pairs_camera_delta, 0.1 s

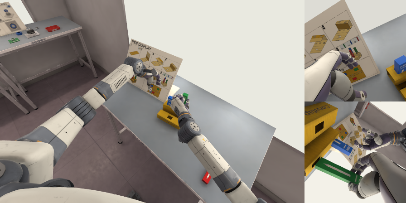R 168 -11 725, 56 -50 66, -82 -43 37, 20, tips 15 31 124, 24 65 125, 6 66 124, -10 42 56, -22 41 51. L 13 -89 830, 15 73 67, -57 62 -54, 64, tips 15 -7 124, 23 -86 125, 6 -86 125, -10 -40 66, -21 -40 59. Camera 1558, 0 -66 -75

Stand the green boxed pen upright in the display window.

R: position x=+3 y=+2 z=+0 rotation rx=+1.0 ry=-1.5 rz=+1.3 grip=-15 thumb thumb_x=+3 thumb_y=+29 thumb_z=-12 index index_x=-2 index_y=-17 index_z=-6 middle middle_x=-1 middle_y=-13 middle_z=-5 ring ring_x=+0 ring_y=-1 ring_z=+1 little little_x=+0 little_y=+0 little_z=+0 | L: position x=+0 y=+0 z=+0 grip=+1 thumb thumb_x=+0 thumb_y=+0 thumb_z=+0 index index_x=+0 index_y=+0 index_z=+0 middle middle_x=+0 middle_y=+0 middle_z=+0 ring ring_x=+0 ring_y=+0 ring_z=+0 little little_x=+0 little_y=+0 little_z=+0
